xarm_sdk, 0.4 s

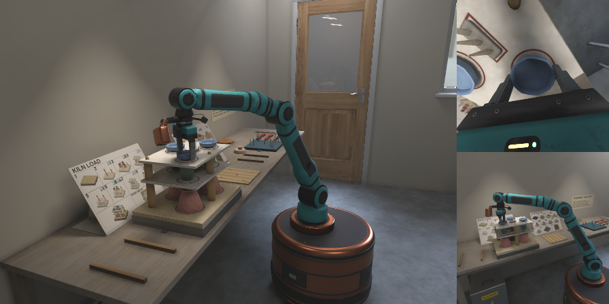R 713 519 291, 0 0 -100, -62 78 0, 79. Base. Camera 533 1759 648, 1 -96 -27, -100 0 -3
arm.set_servo_cartesian([713.3, 519.2, 290.8, -179.9, -0.1, -141.4])
arm.set_gripper_position(609)
base.move(0.0, 0.0, 0.0)

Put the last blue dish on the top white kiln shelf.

arm.set_servo_cartesian([713.3, 519.9, 289.8, -179.9, -0.2, -141.4])
arm.set_gripper_position(748)
